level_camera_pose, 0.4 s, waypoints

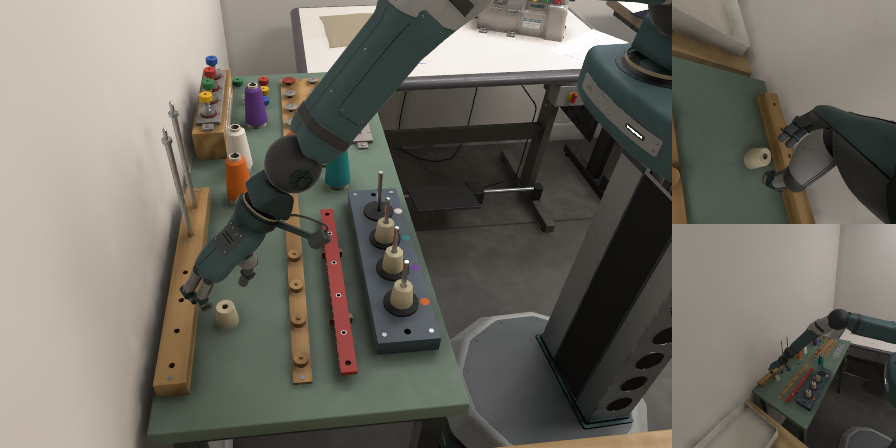R -167 610 527, -15 97 20, -79 0 -61, 49, tips 15 15 124, 22 79 125, 4 79 125. Base. Camera 1513, 0 67 74, 100 0 0
R458652382485597520421500439049t500500500i500500500m500500500 B500500500

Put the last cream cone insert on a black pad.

R458662381484597520422500438050
